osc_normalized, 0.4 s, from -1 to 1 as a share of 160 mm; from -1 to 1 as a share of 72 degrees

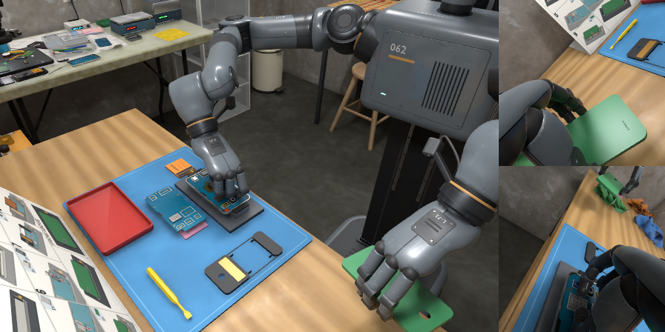R 533 -202 834, 0 3 -100, 27 96 3, 4, tips 17 31 108, 25 59 109, 6 44 68, -13 40 60. L 570 164 911, -1 1 -100, -94 34 1, 67, tips 17 -6 124, 27 -90 125, 6 -90 125, -16 -90 121. Camera 933 226 1355, -58 -54 -61, -67 74 -1

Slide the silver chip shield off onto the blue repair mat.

[0.009, 0.148, 0.080, 0.000, 0.000, 0.000, 0.99, 0.000, 0.000, 0.000, 0.000, 0.000, 0.000, 0.000, 0.000, -0.012, 0.000, 0.006, -0.005, 0.000, 0.000, 0.000, 0.000, 0.000, 0.000, -0.08, 0.000, 0.000, 0.000, 0.000, 0.000, 0.000, 0.000, 0.000, 0.000, 0.000, 0.000, 0.000]
